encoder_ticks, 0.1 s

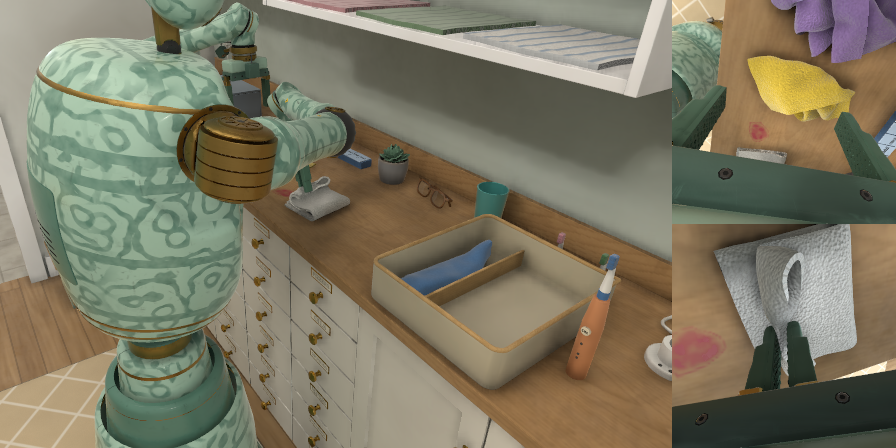R joints 89 -23 -92 58 -154 133 25, 429 121 46, 4 -33 -94, 13 -93 33, 8. L joints 72 75 -45 113 145 -135 1, 421 389 182, 1 -8 -100, 100 8 0, 100. Torso joints 277. Base. Camera -200 -855 600, 52 70 -49, 81 -58 3
3056,1781,998,2704,295,3561,2328,8,2870,2902,1540,3332,3697,509,2063,100,277,0,0,2048

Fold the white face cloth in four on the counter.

3049,1776,1004,2700,265,3578,2314,6,2875,2899,1535,3329,3701,502,2068,100,276,0,0,2048
